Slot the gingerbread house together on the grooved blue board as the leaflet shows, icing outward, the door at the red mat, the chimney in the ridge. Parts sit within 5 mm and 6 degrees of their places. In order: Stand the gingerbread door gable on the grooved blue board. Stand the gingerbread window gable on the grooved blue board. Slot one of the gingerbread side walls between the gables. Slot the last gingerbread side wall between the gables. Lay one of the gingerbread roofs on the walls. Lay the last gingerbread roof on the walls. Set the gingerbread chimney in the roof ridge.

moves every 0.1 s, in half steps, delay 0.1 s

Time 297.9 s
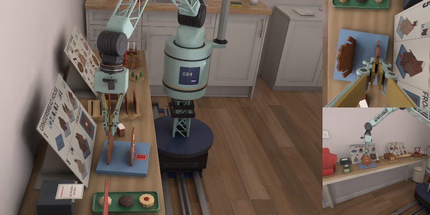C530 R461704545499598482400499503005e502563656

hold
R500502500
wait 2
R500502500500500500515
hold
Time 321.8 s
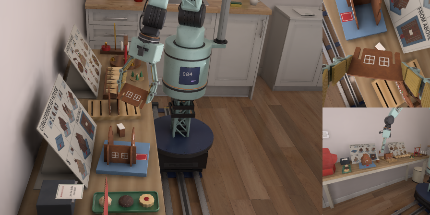C530 R482690597481597483412491547125e523523688

R498494470476562468500
R498494470478562467500
R496494470480562467500
R496494470481562465500
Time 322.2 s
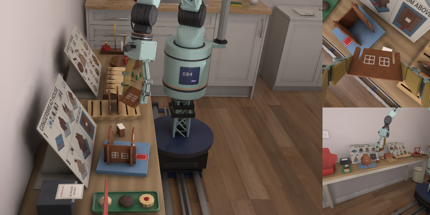C530 R482689590493596473446519582125e517523689

R497496468483562466500
R495496467483562466500
R495496467483564466500
R493496467483564464500
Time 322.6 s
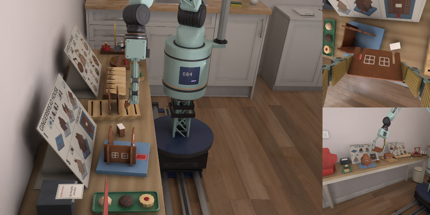C530 R481687582501593463497537593125e513524689

R492498464486562463500
R490498462486562463500
R490498462486562463500
R490500462486562461500
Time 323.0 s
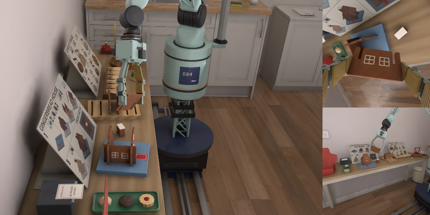C530 R479687575505588453545540580125e510526688

R487502459487562459500
R485502456489560459500
R484504454488560461500
R483508451487558465500
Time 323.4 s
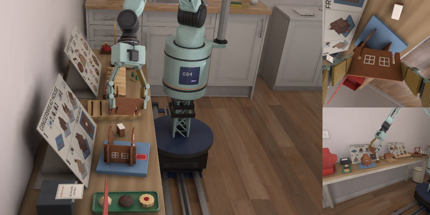C530 R477686566505582443586525544125e507530685

R484510456491548474500
R487512465495536482500
R492510479496524491500
R496508491497514495500
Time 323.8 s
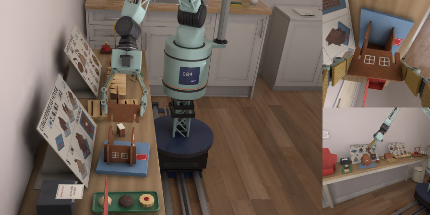C530 R473689555500577437600502503125e506534680

R501506498
hold
hold
hold
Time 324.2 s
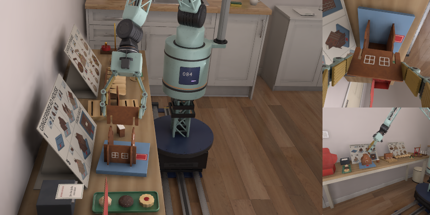C530 R473690554498577436600500496125e506535678

hold
hold
R500508500
R500516500
R501526498
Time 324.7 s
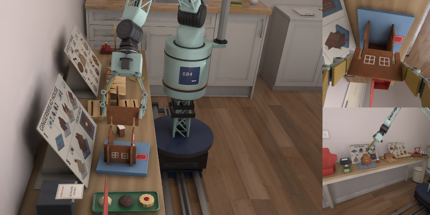C530 R473691554498577436600500497125e506536678

R500534500
R500538500499502502500
R500536500
R500536500
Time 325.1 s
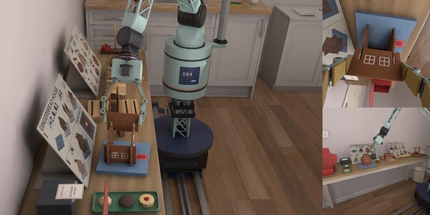C530 R473698554497577436600500496125e505540674

R500536500
R500526500
R500516500
R500508500
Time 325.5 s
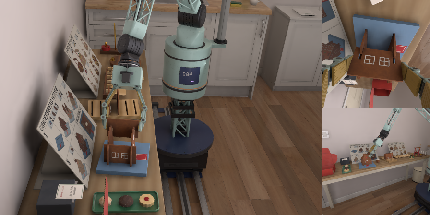C530 R473705554497577436600501496125e504544671

R500502500
hold
hold
hold
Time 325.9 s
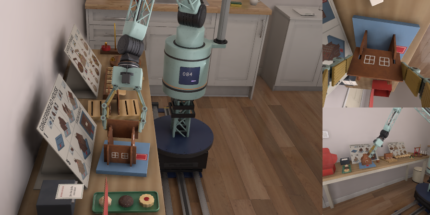C530 R473706554497577436600501496125e503544670

R500502500
R500504500501500498500
R500508500
R500510500
R500510500
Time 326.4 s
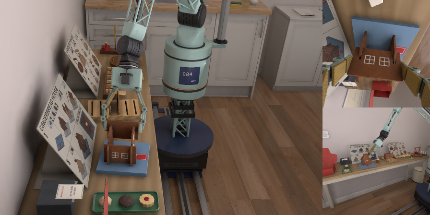C530 R473707554498577436600500496125e503545670

R500510500
R500510500
R500512500
R499512502
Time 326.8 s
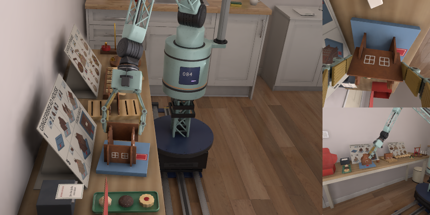C530 R473709554497577436600500496125e502547669

R500512500
R500510500
R500510500
R500510500
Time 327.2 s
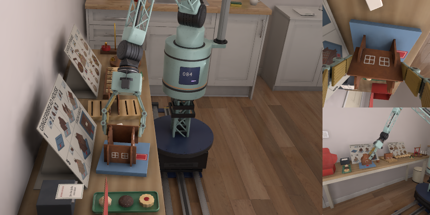C530 R473712554498577436600500496125e502548667

R500512500
R500510500
R500510500
R500510500
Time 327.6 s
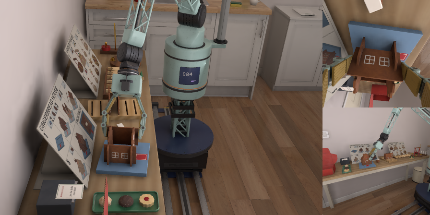C530 R473714554497577436600500496125e501550666

R500510500
R502510501
R502512501
R500512500
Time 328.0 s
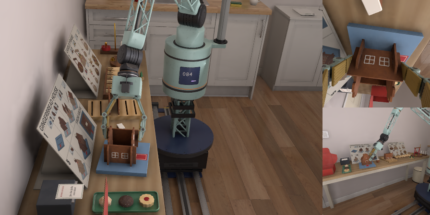C530 R473717554498577436600500496125e501551665

R500510500
R500510500
R500510500
R500508500
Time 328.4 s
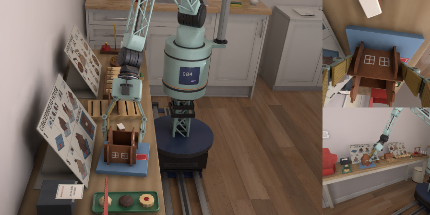C530 R473719554498577436600500496125e500553664

R500506500
hold
R500502500
hold
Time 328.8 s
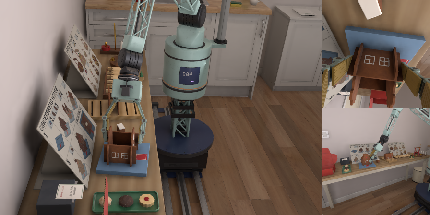C530 R473720554497577436600500496125e500554663

hold
R500502500500500500516
hold
hold
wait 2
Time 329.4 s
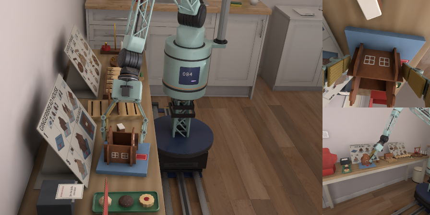C530 R473720554497577436600500496141e500554663

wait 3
R499494504
R500490508
R501480517
R502472523
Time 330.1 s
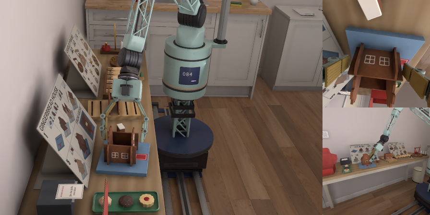C530 R473719555497577436600500496141e500553664

R501464532500496500500
R502462538502492501500
R502462551508486502500
R503464561511478505503
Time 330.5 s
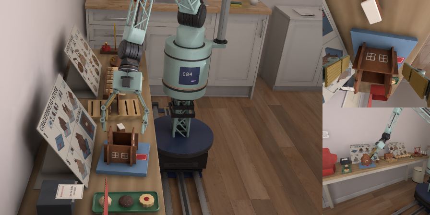C530 R473712561498577436600501498141e501546670

R501474563513474506500
R502482557515474506504
R502490552516474509500
R502490551516474509503
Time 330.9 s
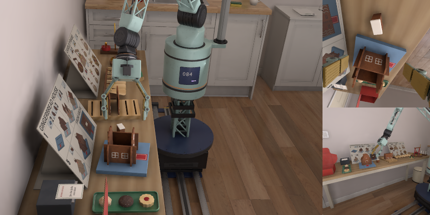C530 R474706572504581441599505513145e500537679

R502492551518474511500
R501496548517474513500
R501496546517474513500
R499498546519474514503
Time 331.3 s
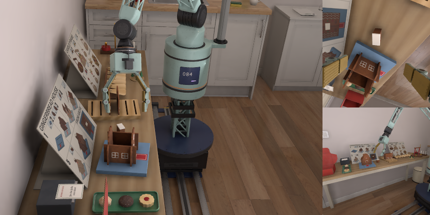C530 R474703584507587452593512535148e501532685

R502498544520474516505
R500498544520472518500
R498498543519472520500
R498498543521474523500
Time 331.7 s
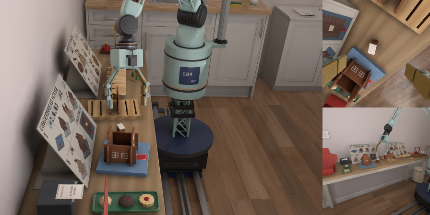C530 R474702594505593464582517555153e504529687

R499500541523474523504
R498500543522474525500
R496500543522474525500
R498500543522472525500
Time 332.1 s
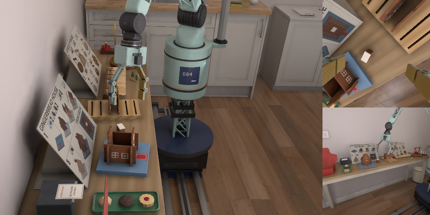C530 R474701603495597476566521572157e509526689

R496502543521472527500
R496502543521472529500
R496500543522472531500
R494502542522472531500
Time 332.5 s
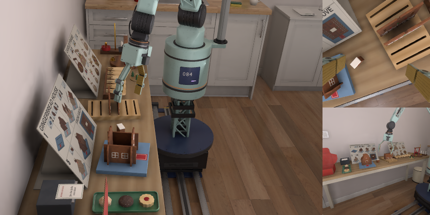C530 R473702612484598486547520586157e515524688

R494502544520472531500
R493504546518470530500
R493506548518470530500
R490510549516470530500
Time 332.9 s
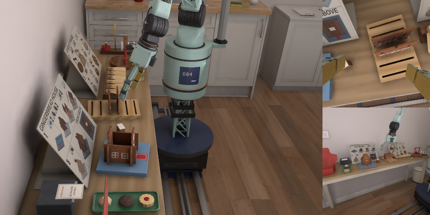C530 R472702623464593494520514597157e522523687

R485516552515470527500
R483522553514470525500
R482528543512476518500
R482528526509484513500
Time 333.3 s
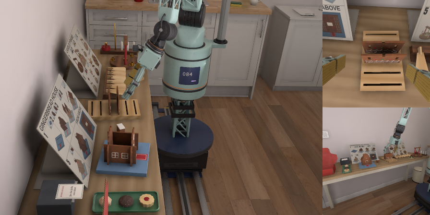C530 R470705633450586493497507600157e525524685

R484524512506490508500
R488516505505494505500
R493506502
hold
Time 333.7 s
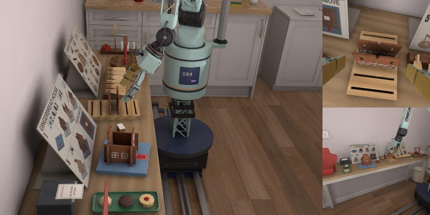C530 R466710638444582491484500599157e524528680

R500502500
hold
hold
R498504499
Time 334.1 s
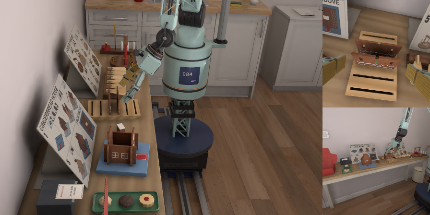C530 R466711638444582491484500599157e523529680

R492512500
R484524498500502500500
R478532496
R478534496
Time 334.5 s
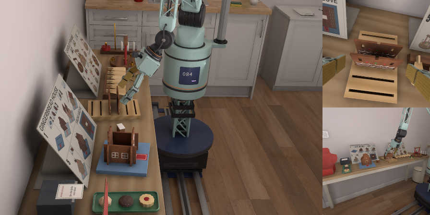C530 R464713638444582491485500599157e522531677

R480530498
R484522498
R488514499
R494508498
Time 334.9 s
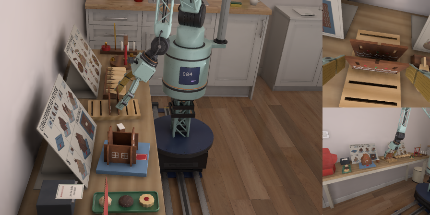C530 R460719637443582492485500599157e517536673

hold
hold
R500498500500500500469
hold
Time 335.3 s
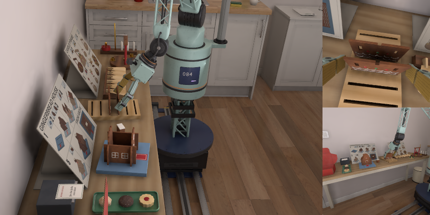C530 R459721637443582492485500599157e516537672

R500500500
hold
hold
hold
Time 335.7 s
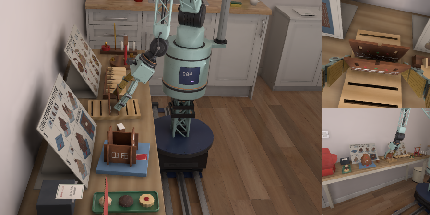C530 R458721637443582492485500599136e516537672

hold
hold
R500496500
R500488500
R500474500
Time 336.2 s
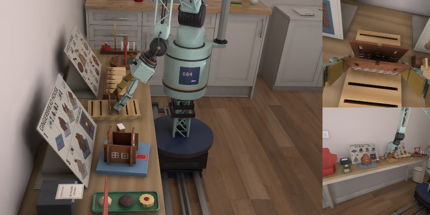C530 R458721637443582492485500599135e516537672

R502464501500498500500
R508452494502494501500
R515444484506490502500
R531444465512482501500
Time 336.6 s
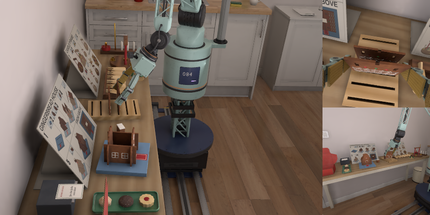C530 R459713636444582490483500598135e519531678

R543448446516474501500
R548456433520468502500
R545464430521466500500
R539474430521468498500
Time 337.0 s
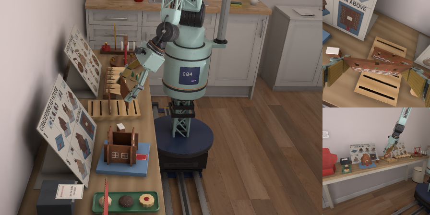C530 R468702626445583490465488593135e527525683

R534478431521468498500
R528482431523468498500
R521486433524470496500
R517490434524472495500
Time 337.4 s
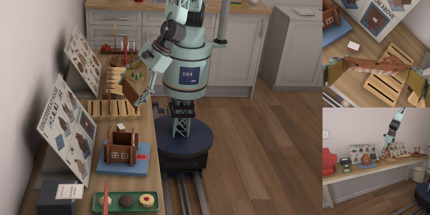C530 R476696609448585494442470576135e533526680

R511492432523474494500
R507496431523476492500
R503498430524476488500
R500502429525476484500
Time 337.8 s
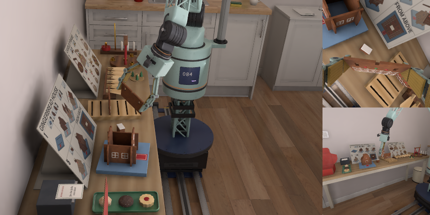C530 R478695596453588501429462559135e533532673

R495504430524476480500
R491508429521476477500
R487510428518474472500
R486514425516474467500
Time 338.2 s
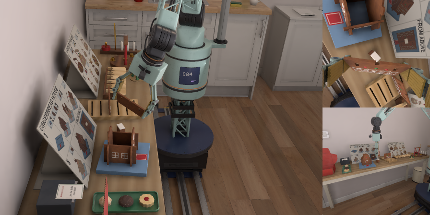C530 R478695578468594513413465534135e527545662

R483518422512474464500
R481524422507472462500
R479528427502474465500
R483528443499482475500
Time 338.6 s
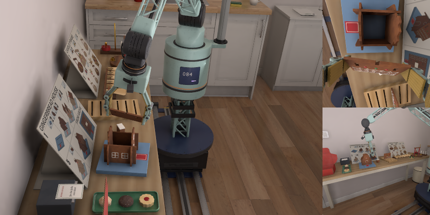C530 R475699562491598519401488512135e515565650

R490524462496488484500
R495516480496492493500
R495510490497496497500
R497504497
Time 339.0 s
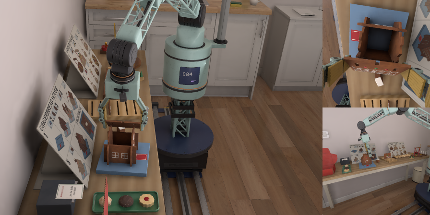C530 R473703554500598518400500503135e508579644

hold
hold
hold
hold
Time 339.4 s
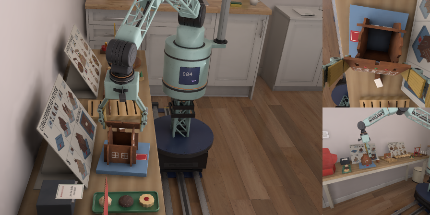C530 R473703554500598518400500503135e508579644

hold
R499502498
R499504496
R499506496
R500508494
R500508492
